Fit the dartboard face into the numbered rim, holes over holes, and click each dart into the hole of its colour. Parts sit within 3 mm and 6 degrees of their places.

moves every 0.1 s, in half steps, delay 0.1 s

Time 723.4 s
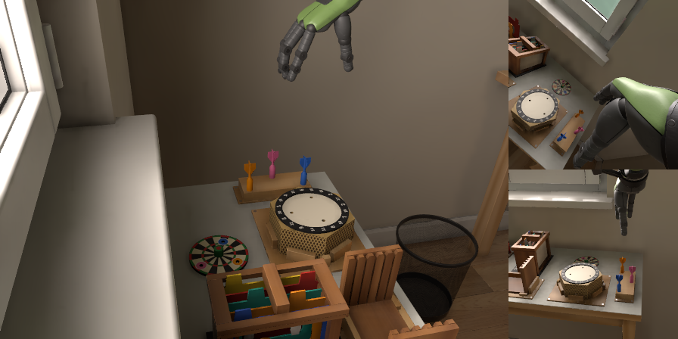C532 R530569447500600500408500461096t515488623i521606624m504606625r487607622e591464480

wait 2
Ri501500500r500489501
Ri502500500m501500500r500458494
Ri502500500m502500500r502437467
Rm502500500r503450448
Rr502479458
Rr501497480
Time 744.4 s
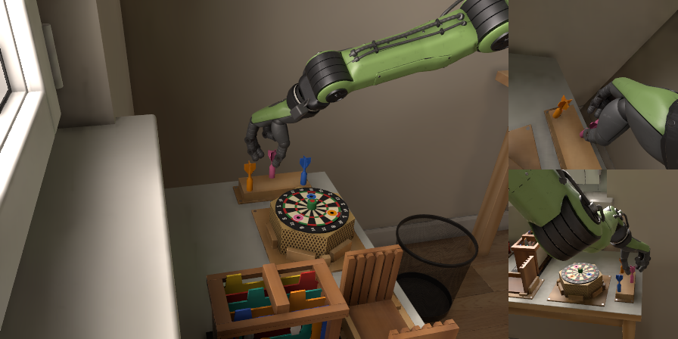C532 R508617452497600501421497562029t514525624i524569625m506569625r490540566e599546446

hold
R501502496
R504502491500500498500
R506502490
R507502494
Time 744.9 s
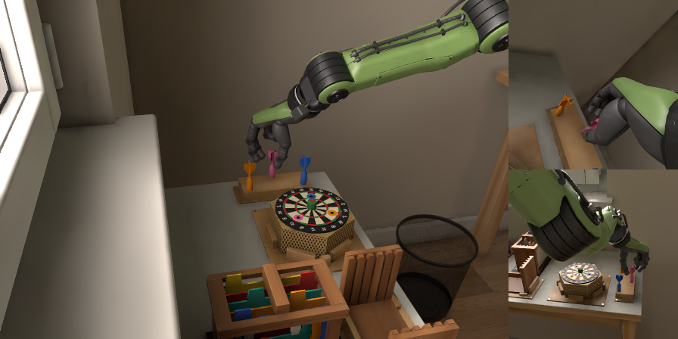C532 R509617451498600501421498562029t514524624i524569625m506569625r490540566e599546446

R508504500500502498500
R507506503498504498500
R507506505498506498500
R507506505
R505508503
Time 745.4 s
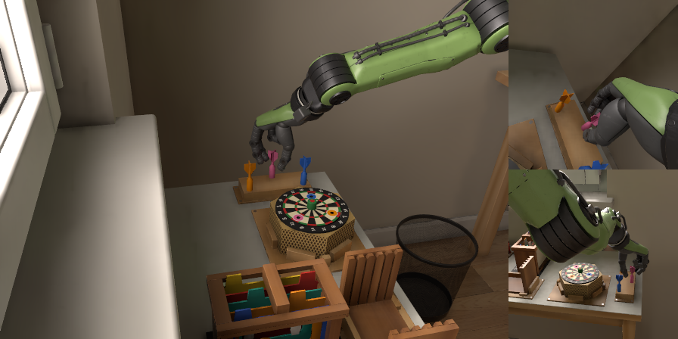C532 R511619451499600500423499564029t514524624i524569625m506569625r490540566e600546446

R504508501
R502510500
R500510502500498500500
R500510500500496500500
R500510500500496500500
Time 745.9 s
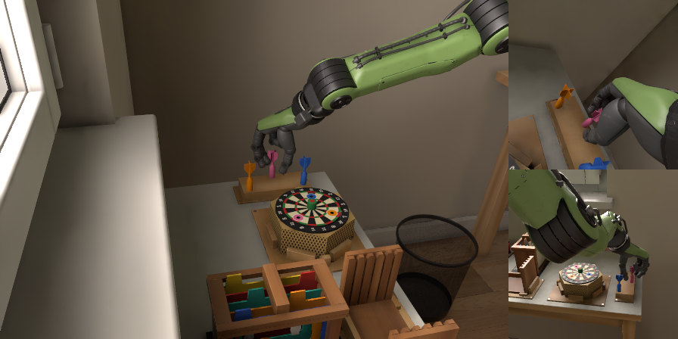C532 R512621451500600500422500563029t514524624i524569625m506569625r490540566e600547445

R500510500500496500500
R500508500500496500500
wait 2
R500500500t501502500i500499500m500499500
Rt501505500i500496500m500496500
hold
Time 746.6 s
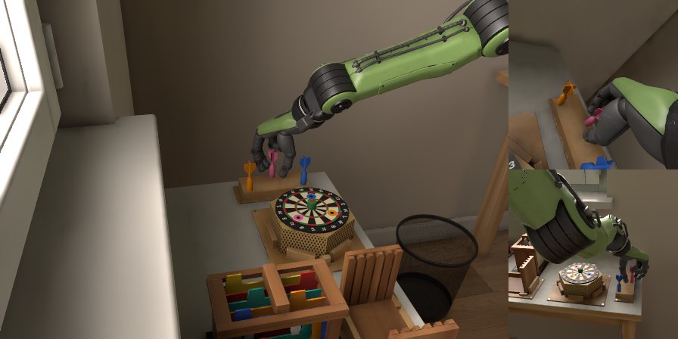C532 R512623451500600500421500561028t515525624i524569625m506568625r490540566e600547444

Rt500504500i500496500m500496500
Rt500504500i500496500m500496500
Ri500496500m500496500
Rt500504500i500495500m500495500
Rt500504500i500495500m500495500
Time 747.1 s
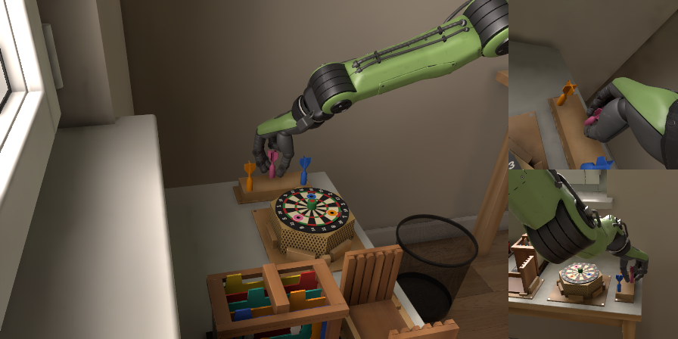C532 R512623451500600500421500561016t515532624i524563625m506562625r490540566e600547444

Rt500504500i500495500m500495500
Rt500504500i500495500m500495500
Rt500504500i500495500m500495500
Rt500499500i500500499m500495500
Rt500505499i499497499m500498499
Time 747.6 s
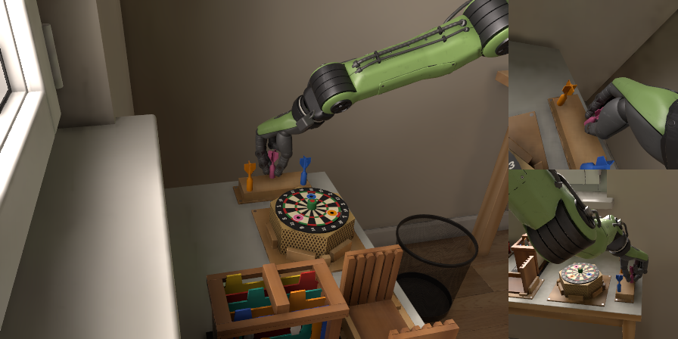C532 R512623451499600500421500561005t515535625i524556626m506555626r490540566e600547445

Rt501512496i499495498m500497497r500500497
Rt501516494i499493498m500496497
R500490500500504500500t501513496i499494498r500500497
R500476500500508500500t501512496i498493497m499494497r500500497
R500458498500516500500i498492497
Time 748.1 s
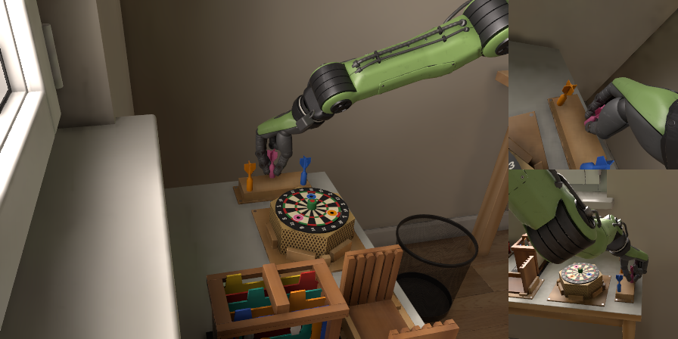C532 R512622451499600500422500563003t515538624i524556626m507555625r490540563e600546445

R501444494500522500500r500500497
R503440483500520500500t502513496r500501497
R506442472500512498500t502514495
R508454459500498498500t502515495i498491497m500494498r500501497
R509468449500482500500t502516494i497490496m500494497
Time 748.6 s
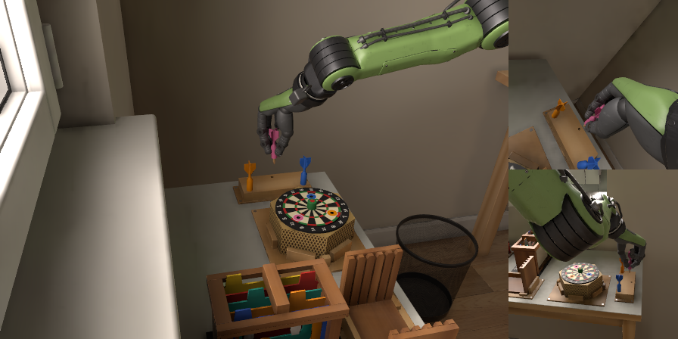C532 R512607447500600500432500573001t515538624i524556625m506554624r490541558e601545448

R510484443500472500500r500501498
R511494438500466500500
R512500434500464500500i498489496r500501499
R512502430500462500500
R513502426500462500500
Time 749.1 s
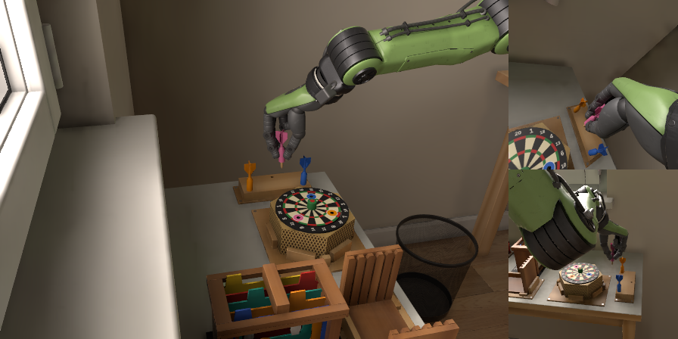C532 R515604432500600500414500551001t515538624i524556625m506553624r490543556e607548445

R514502421500464500500
R514502423500466500500
R515502427500470500500
R512504434500474500500
R511508445500478500500
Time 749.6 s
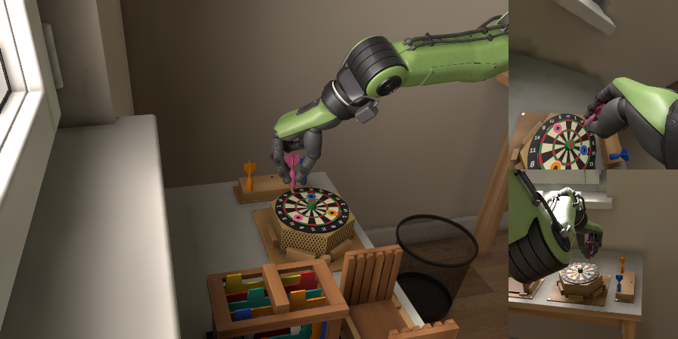C532 R519604414500600500403500524001t515538624i525556625m506553624r490543556e611552437

R508510459498484500500
R505514474498490500500
R503512487
R501506494500498500500
hold
